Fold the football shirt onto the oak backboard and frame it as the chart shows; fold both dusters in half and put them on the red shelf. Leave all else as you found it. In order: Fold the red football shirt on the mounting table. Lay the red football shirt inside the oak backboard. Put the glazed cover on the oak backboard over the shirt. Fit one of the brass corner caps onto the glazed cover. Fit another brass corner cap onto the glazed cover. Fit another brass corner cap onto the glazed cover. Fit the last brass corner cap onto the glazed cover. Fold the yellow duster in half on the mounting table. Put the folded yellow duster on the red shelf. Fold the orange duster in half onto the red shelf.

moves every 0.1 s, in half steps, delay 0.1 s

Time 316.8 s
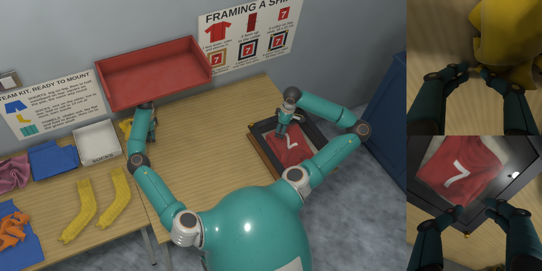C554 R589830503500600500461500408039t500471645i512527646m488527647e654790473 L435864518500600500483500599020t500519645i512482646m488482646e436811444

L501508502
hold
Lt500501501
hold
hold
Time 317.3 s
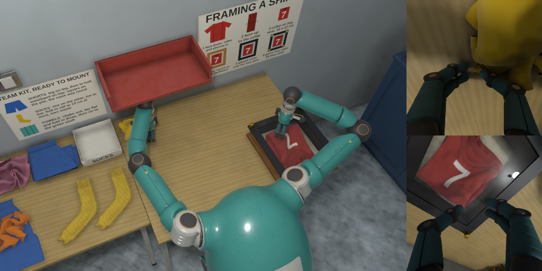C554 R590830503500600500461500408039t500471645i512527646m488527647e654790473 L435865519500600501483499599020t500519645i512482646m488482646e437812444

Lt500501501
L500506500
Lt500501501
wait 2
Lt500502501
Lt500503501
Lt500503502
hold
L500506500t500499500i500501500m500501500
L500506503t500495498i500504499m500504499
L498506504t500499500i500500501m500500501
L500506503t500496499i500502499m500502499
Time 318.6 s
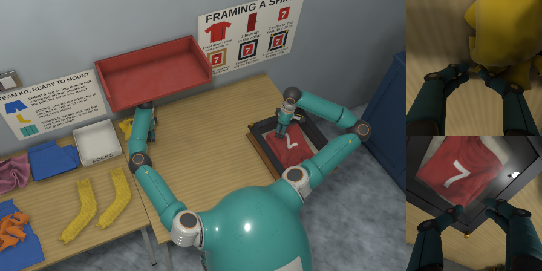C554 R590830503500600500461500408039t500471645i512527646m488527647e654790473 L434865520500600501483499599015t500516644i512484646m488484646e437812445

L500504503t500500501i500502500m500502500
L500504503t500498500i500503499m500503499
L500504503t500493497i500506498m500507498
L498504504t500501501i500499501m500499501
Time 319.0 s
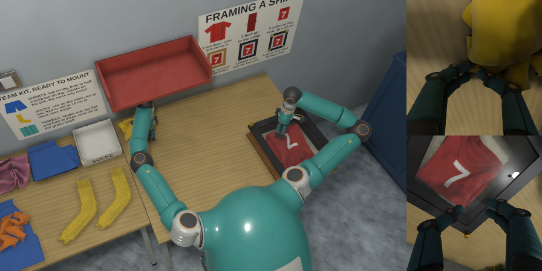C554 R590830503500600500461500408039t500471645i512527646m488527647e654790473 L434865520500600501483499599010t500513644i512485646m488486646e439811446

L498504504t500496499i500503499m500503499
Lt500490496i500509497m500509497
L500504503t500481490i500517493m500517493
L498504504t500483491i500515494
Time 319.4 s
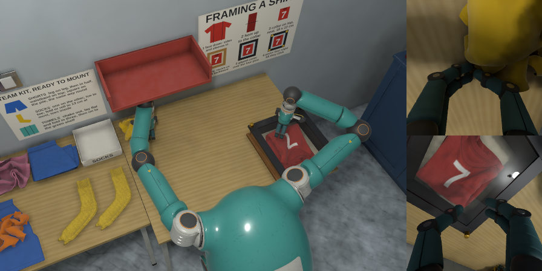C554 R590830503500600500461500408039t500471645i512527646m488527647e654790473 L434865521500600500483500599000t500505641i512492644m488493644e440812447

L498504504t500487493i500512495m500511495
Lm500511495
L501504502
L501506502t500489494i500511495
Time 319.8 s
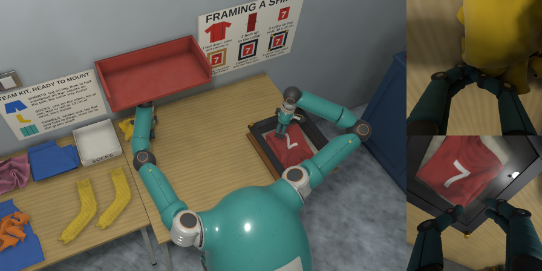C554 R589830503500600500461500408039t500471645i512527646m488527647e654790473 L434866522500600500483500599000t500500639i512496643m488496643e441812447

L501508502
Lt500488494
Lm500511495
L500506500
Lt500488493m500512495
Li500512495
hold
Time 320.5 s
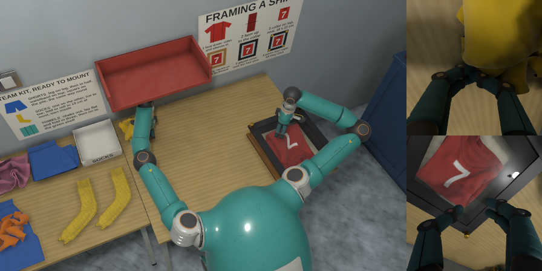C554 R590830503500600500461500408039t500471645i512527646m488527647e654790473 L434866522500600500483500599000t500500640i512496643m488496643e442812448

hold
Lm500512495
Lt500487492m500513494
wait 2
L503500498501502502500
L504494492504502502500
L506492485507500502500t500486492i500512494
L509490478510500503500
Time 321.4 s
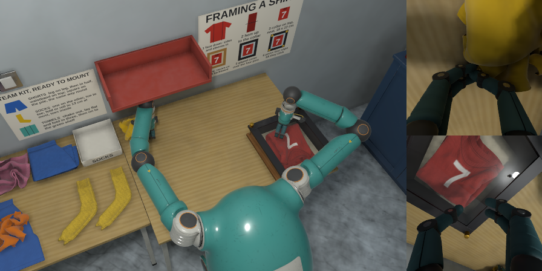C554 R590830503500600500461500408039t500471645i512527646m488527647e654790473 L434866521499600502484498599000t500500641i512496643m488497644e439812446

L512492473511500504500
L513496468511500504500
L513498468511500504500i500513494
L513498468508500504500
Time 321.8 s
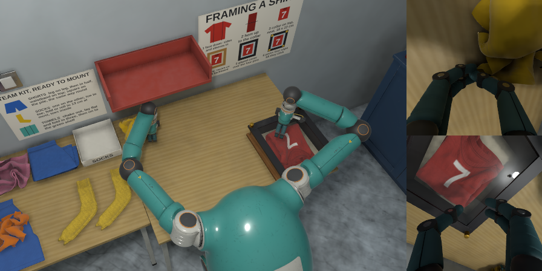C554 R589830503500600500461500408039t500471645i512527646m488527647e654790473 L437864516495599509484490598000t500500641i512496644m488497644e428812437

L512498473507500502500
L510498480506500501500m500513494
L506500488
L502502496500500500500t500485491
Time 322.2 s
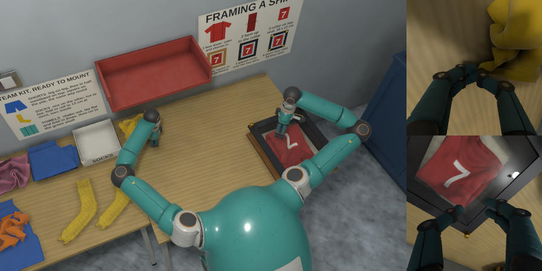C554 R590830503500600500461500408039t500471645i512527646m488527647e654790473 L439864510493599515484484597000t500500641i512496644m488497644e422811430

Lm500514493
hold
Li500514493
L500500497
L509498488500504500500
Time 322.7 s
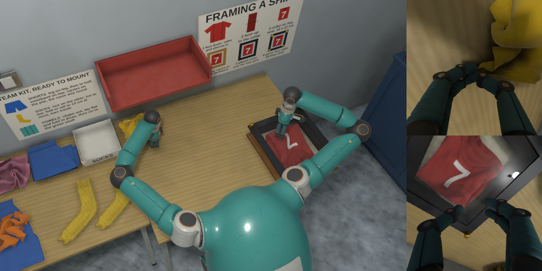C554 R589830503500600500461500408039t500471645i512527646m488527647e654790473 L440864509493599515484484597000t500500641i512496644m488497644e422811429

L514498479500506503500
L517496472500508503500
L518494471498508501500
L521492472500508500500
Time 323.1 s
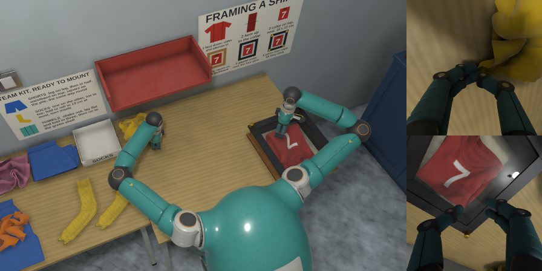C554 R589830503500600500461500408039t500471645i512527646m488527647e654790473 L442864505492598516489484598000t500500641i512496644m488497644e420811427

L521492472500510500500
L522490469498512501500
L523486468498512501500
L528484467500512503500
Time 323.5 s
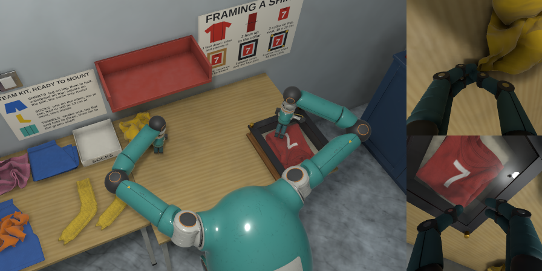C554 R589830503500600500461500408039t500471645i512527646m488527647e654790473 L446862500493598516495484599000t500500641i512496644m488497644e417810423

L528482467500514503500
L529476466498518504500
L532470463498520504500
L535462461500522503500e497472490
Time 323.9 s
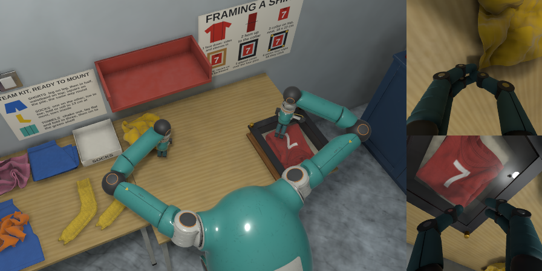C554 R589830503500600500461500408039t500471645i512527646m488527647e654790473 L453858491492598516507484598000t500500641i512496644m488497644e416808421

L537456459499524506500
L538448461499526506500
L538444464498526504500
L533438470499526506500
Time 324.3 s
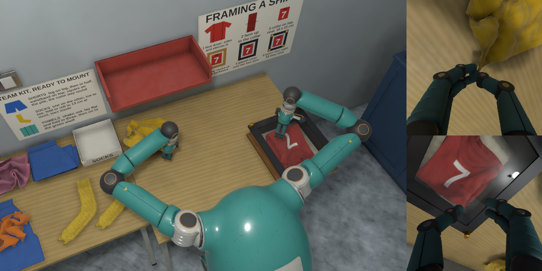C554 R590830503500600500461500408039t500471645i512527646m488527647e654789473 L461848483491598518526485596000t500500641i512496644m488497644e416802419

L530436477499526506500
L525436484499526506500
L518434491500526507500
L515434494500526507500e515456504
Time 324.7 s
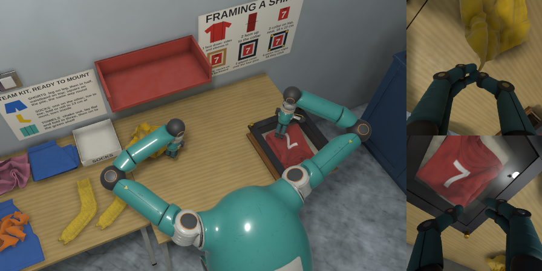C554 R590830503500600500461500408039t500471645i512527646m488527647e654789473 L468834477491598519544487589000t500500641i512496644m488497644e417795420

L514434495500526507500e516448498
L514434495502524509500e516446495
L512434496502524509500e520444493
L510434497502524509500e520448493
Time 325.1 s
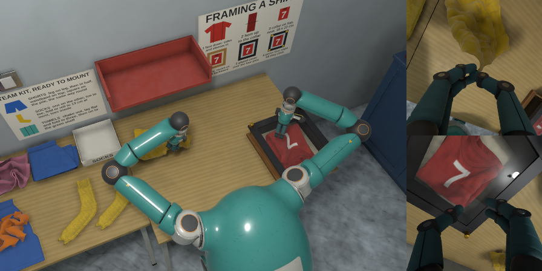C554 R589830503500600500461500408039t500471645i512527646m488527647e654790473 L471819476489597522561489578000t500500641i512496644m488497644e421785420

L510436497500522507500e520450490
L510438497500522507500e520456493
L509440498500520507500
L507442500502518506500
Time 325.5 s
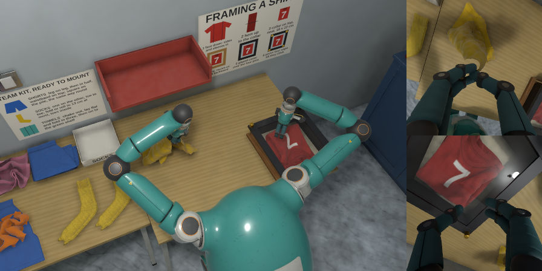C554 R589830503500600500461500408039t500471645i512527646m488527647e654790473 L474805475487596525575493566000t500500641i512496644m488497644e425774418

L504446499502518506500
L504450499502516506500
L504452499501514504500
L503456500501514504500
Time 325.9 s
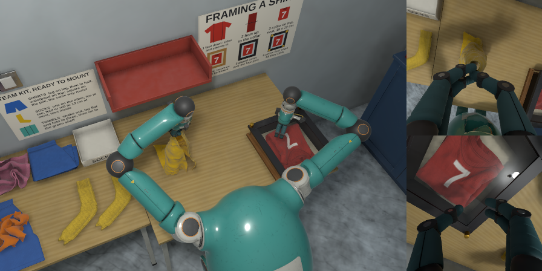C554 R589830503500600500461500408039t500471645i512527646m488527647e654790473 L475793475486595528583496556000t500500641i512496644m488497644e428769419

L503458500501514504500
L503460500501512504500
L503462500501510504500
L501466502501510504500
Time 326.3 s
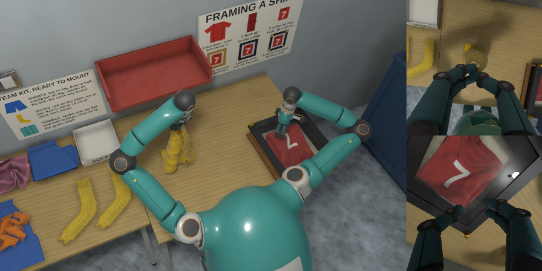C554 R589830503500600500461500408039t500471645i512527646m488527647e654790473 L475784475486594530588498547000t500500641i512496644m488497644e432766420

L501470502501510504500
L501480502
hold
L500500500
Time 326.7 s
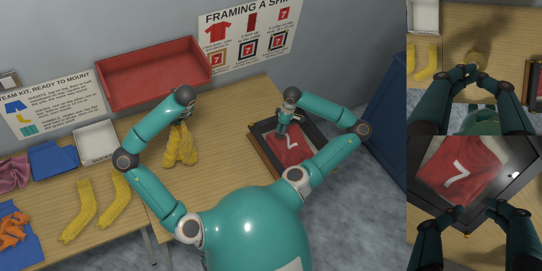C554 R589830503500600500461500408039t500471645i512527646m488527647e654790473 L476777475486594531591500541000t500500641i512496644m488497644e434763420

hold
hold
hold
hold
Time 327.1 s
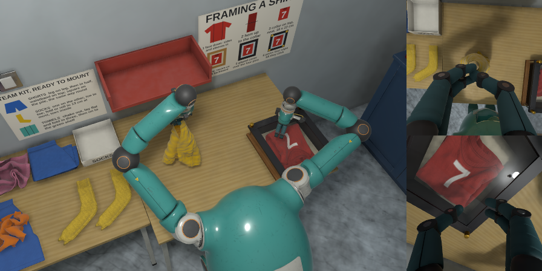C554 R589830503500600500461500408039t500471645i512527646m488527647e654790473 L476777475486594531591500541000t500500641i512496644m488497644e434763420

hold
hold
hold
hold
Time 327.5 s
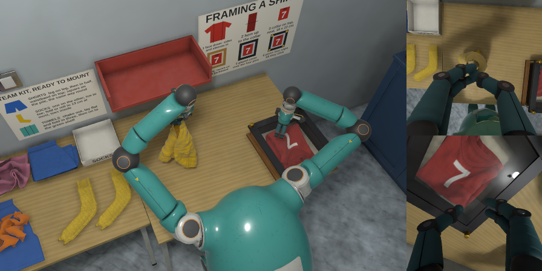C554 R589830503500600500461500408039t500471645i512527646m488527647e654790473 L476777475486594531591500541000t500500641i512496644m488497644e434763420

hold
hold
hold
hold
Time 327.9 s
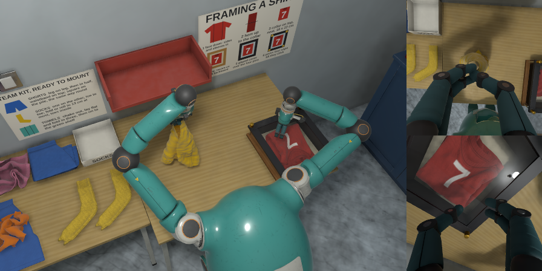C554 R589830503500600500461500408039t500471645i512527646m488527647e654790473 L476777475486594531591500541000t500500641i512496644m488497644e434763420

hold
hold
hold
hold
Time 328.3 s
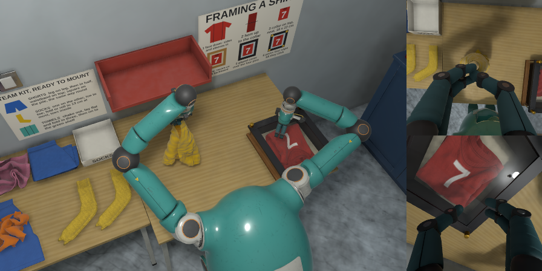C554 R589830503500600500461500408039t500471645i512527646m488527647e654790473 L476777475486594531591500541000t500500641i512496644m488497644e434763420

hold
hold
hold
hold
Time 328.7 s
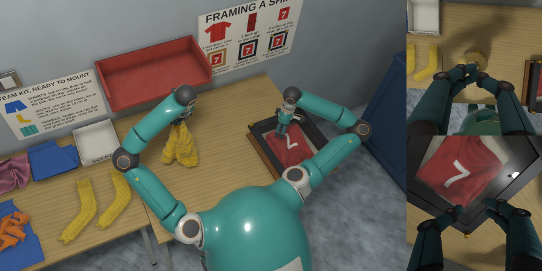C554 R589830503500600500461500408039t500471645i512527646m488527647e654790473 L476777475486594531591500541000t500500641i512496644m488497644e434763420

hold
hold
hold
hold
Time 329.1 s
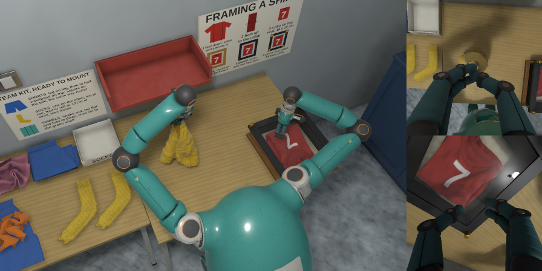C554 R589830503500600500461500408039t500471645i512527646m488527647e654790473 L476777475486594531591500541000t500500641i512496644m488497644e434763420

hold
hold
hold
hold
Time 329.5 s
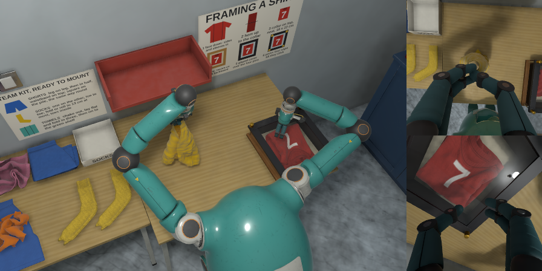C554 R589830503500600500461500408039t500471645i512527646m488527647e654790473 L476777475486594531591500541000t500500641i512496644m488497644e434763420

hold
hold
hold
hold
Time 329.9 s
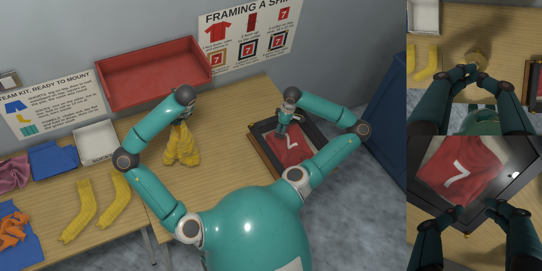C554 R589830503500600500461500408039t500471645i512527646m488527647e654790473 L476777475486594531591500541000t500500641i512496644m488497644e434763420

hold
hold
hold
hold
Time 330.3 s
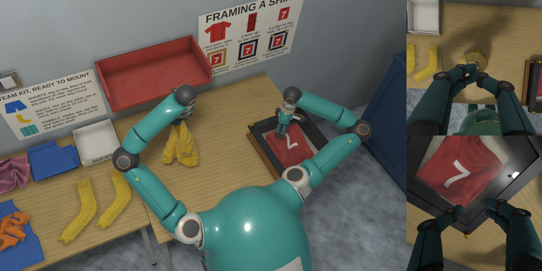C554 R589830503500600500461500408039t500471645i512527646m488527647e654790473 L476777475486594531591500541000t500500641i512496644m488497644e434763420

hold
hold
hold
L500492500503496498500
L498482501506490498500e503488490
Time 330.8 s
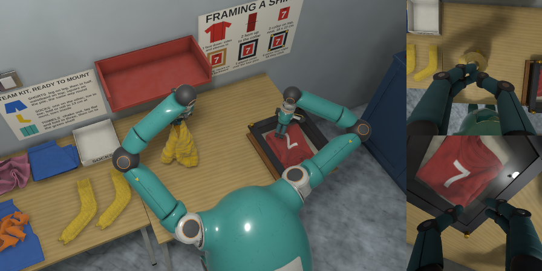C554 R589830503500600500461500408039t500471645i512527646m488527647e654790473 L476777475486594531591500541000t500500641i512496644m488497644e434763420

L497476502509488498500
L496476501509488498500
L496478501509488498500
L496476501510486497500
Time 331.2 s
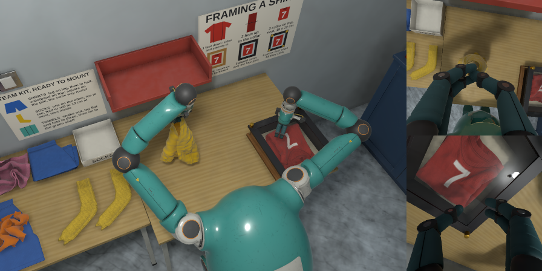C554 R590830503500600500461500408039t500471645i512527646m488527647e654789473 L475773476485592535587496548000t500500641i512496644m488497644e435761418

L498474501510484497500
L497474502510484497500
L497476502512482496500
L497478500515482496500
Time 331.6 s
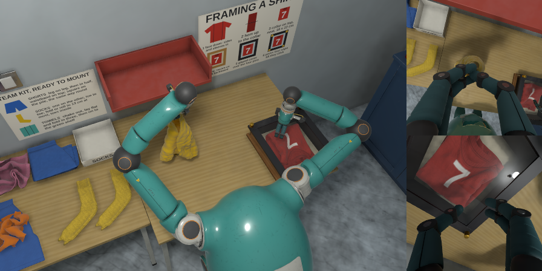C554 R590830503500600500461500408039t500471645i512527646m488527647e654789473 L474767476482590540581490557000t500500641i512496644m488497644e436759417

L497482500514480495500
L498488501511478492500
L497492502509476488500
L496494501508474487500
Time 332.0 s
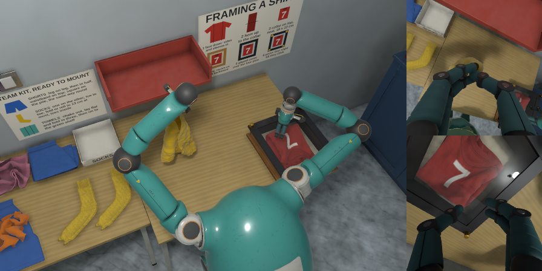C554 R589830503500600500461500408039t500471645i512527646m488527647e654789473 L474763476480587546571481568000t500500641i512496644m488497644e437757416

L496492501508472487500
L496492501509472486500
L498494501509470486500
L497494500508470484500e503492490
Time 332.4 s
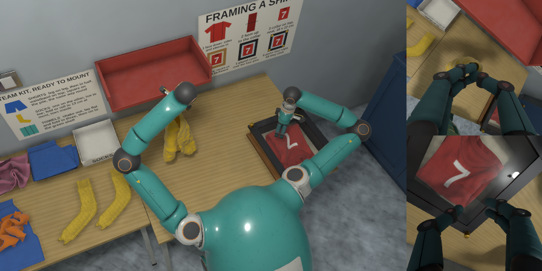C554 R590830503500600500461500408039t500471645i512527646m488527647e654789473 L473762477480586547553469579000t500500641i512496644m488497644e437756415

L497494500508470484500
L496494501510470483500
L497496502508470484500
L498496501509470486500
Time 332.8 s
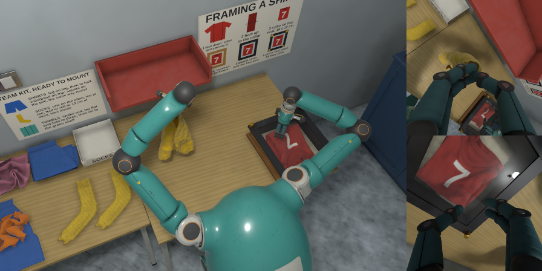C554 R590830503500600500461500408039t500471645i512527646m488527647e654790473 L472760477480586548529459586000t500499641i512496644m488497644e437755413

L500496500509470486500
L497496500509472486500
L497496500509474486500
L498496501508474487500
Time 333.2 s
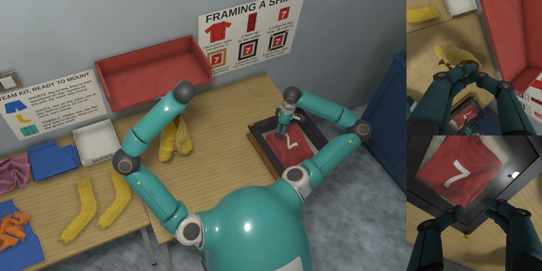C554 R590830503500600500461500408039t500471645i512527646m488527647e654790473 L472759477479585548504451587000t500499641i512496644m488497644e437755413

L498498501508474487500
L500498500508476487500
L499498498506478488500
L499498498504480489500
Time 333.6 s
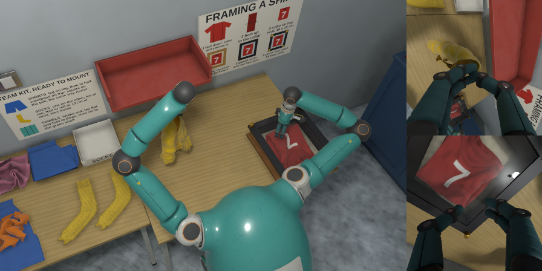C554 R590830503500600500461500408039t500471645i512527646m488527647e654790473 L471759477478584549482447583000t500499641i512496644m488497644e437755412

L498500501504482489500
L498500501506482491500
L500500500506484491500
L500500500504486492500
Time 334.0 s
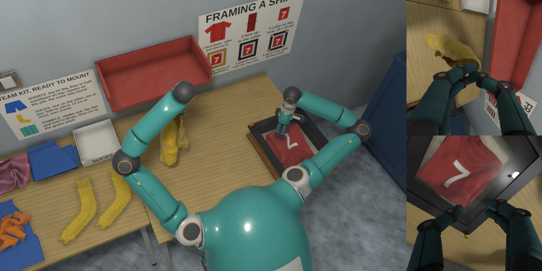C554 R589830503500600500461500408039t500471645i512527646m488527647e654790473 L471759477478584549466446577000t500499641i512496644m488497644e437754412

L500500500504486492500
L500500500505486494500
L500500500504488495500
L500500500504490495500m500514493
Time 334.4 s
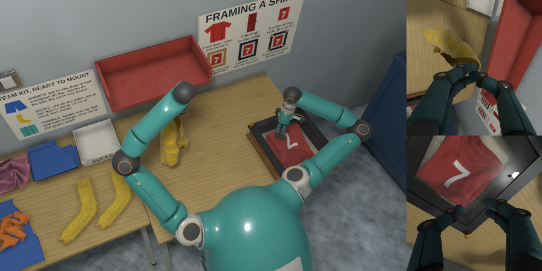C554 R589830503500600500461500408039t500471645i512527646m488527647e654790473 L471759477478584550455446571000t500499641i512497644m488497644e437754412

L500500500502494496500
hold
hold
hold
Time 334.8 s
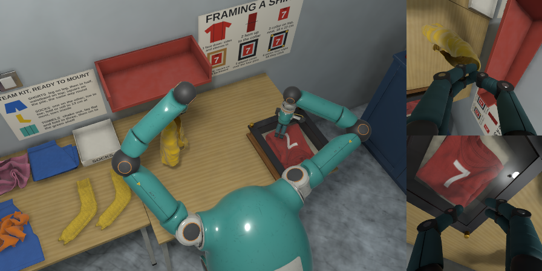C554 R589830503500600500461500408039t500471645i512527646m488527647e654790473 L471759477478584550450446568000t500499641i512497644m488497644e437754411

hold
hold
hold
R488494491502502503500
R475488484504506505500
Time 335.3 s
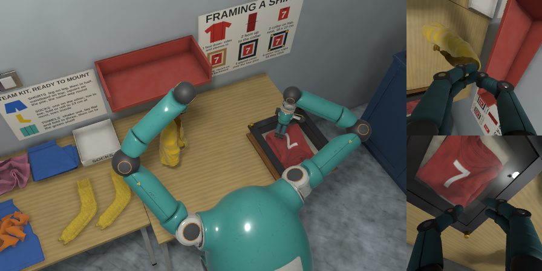C554 R589830503500600500461500408039t500471645i512527646m488527647e654790473 L471759477478584550450446568000t500499641i512497644m488497644e437754411

R470484480505508506500
R469484478503508508500
R465484476503508508500
R462484476506510508500t500501500m500499500
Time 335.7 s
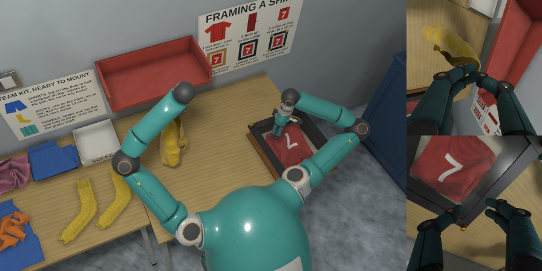C554 R584827500496600503457501410039t500471645i512527646m488527647e653790474 L471759477478584550450446568000t500499641i512497644m488497644e437754411

R458482474507510510500i500499500
R454480469506512511500
R449478469506512511500
R443478468507512512500m500499500
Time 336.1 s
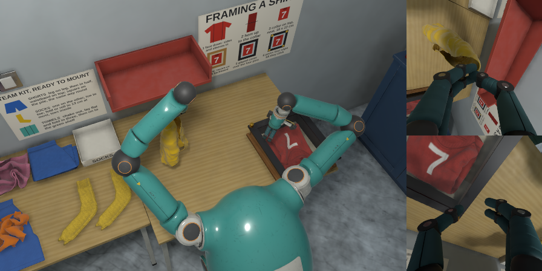C554 R574823494489599509449502414037t500472645i512527646m488527647e649790479 L471759477478584550450446568000t500499641i512497644m488497644e437754411

R438476464508514514500t500501500i500499500
R435476461508516514500e444488542
R430476460509518516500t500504499i500497499m500497499
R427476460510518517500t500501500i500499500m500499500
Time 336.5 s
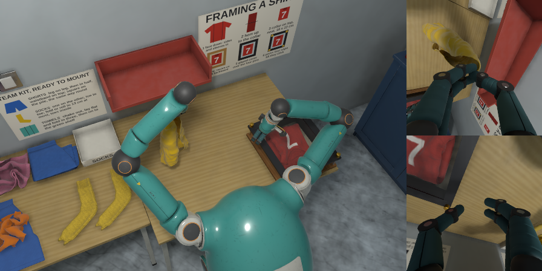C554 R560818486481597517440502420036t500473645i512526646m488526647e639789489 L471759477478584550450446568000t500499641i512497644m488497644e437754411

R424478459510514517500
R423480461512510516500
R420480460515506516500
R415478461516504518500
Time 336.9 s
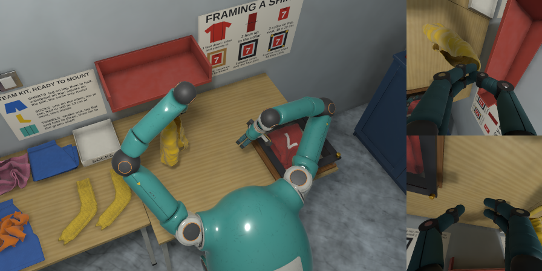C554 R543813478471592528432501427034t500474645i512525646m488525647e619784498 L471759477478584550450446568000t500499641i512497644m488497644e437754411

R414480465515502516500
R414482469515502516500e408462497
R420484473515502516500
R424484475513502518500
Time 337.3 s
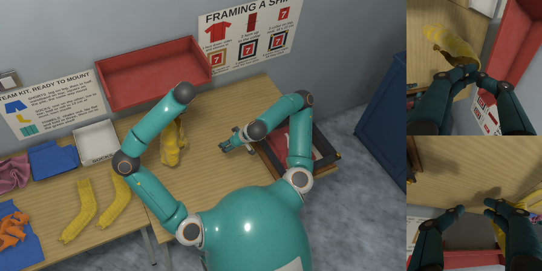C554 R523808471461584539430501429034t500474645i512525646m488525647e596775499 L471759477478584550450446568000t500499641i512497644m488497644e437754411

R427488480512500516500
R431490485512500513500
R438494487511500512500
R443496488511500512500
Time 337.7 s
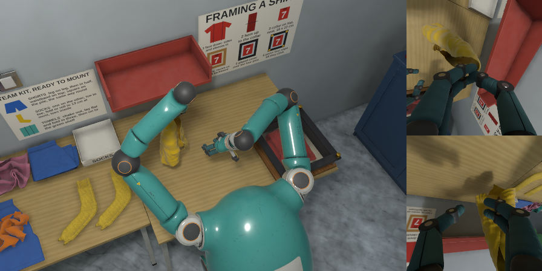C554 R507805467453575547429500430034t500474645i512525646m488525647e580771496 L471759477478584550450446568000t500499641i512497644m488497644e437754411

R450500490510500510500
R455502494506500508500
R460508497504500505500
R463512501
